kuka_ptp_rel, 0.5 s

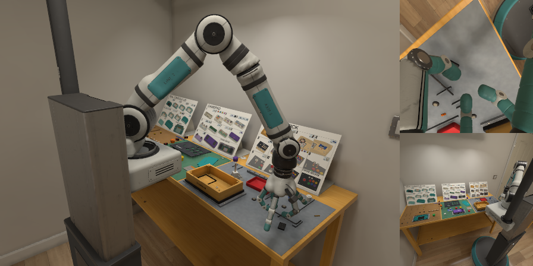R joints 50 38 112 0 31 -132, 374 -373 936, 0 0 -100, 13 99 0, 34, tips 0 -25 133, 113 -37 129, 15 21 133, -15 20 133, -113 -37 129. Torso joints 793. Base. Camera -335 -668 1465, 69 66 -31, 69 -72 1

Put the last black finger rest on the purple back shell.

PTP_REL {A1 0.07, A2 0.10, A3 -0.13, A4 0.06, A5 0.07, A6 -0.12}
GRIP(34.4)
SET_base({forward -0.7, left -5.7, turn_left 0.00})
